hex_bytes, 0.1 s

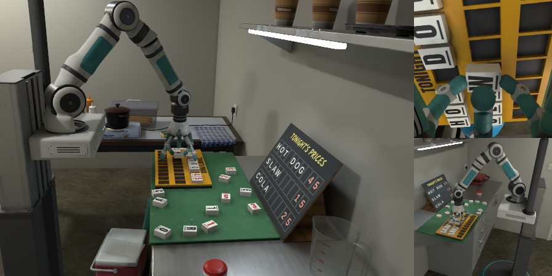R -97 576 1472, 0 100 -1, -63 0 78, 96, tips 0 -119 127, 112 -36 129, 17 22 148, 13 -17 93, -26 -9 147. Base. Camera 653, 2 32 95, 100 -5 0

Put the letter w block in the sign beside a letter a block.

7EE8398157FE8087AB7C4800800800800800800800800800800800800800800800800800800
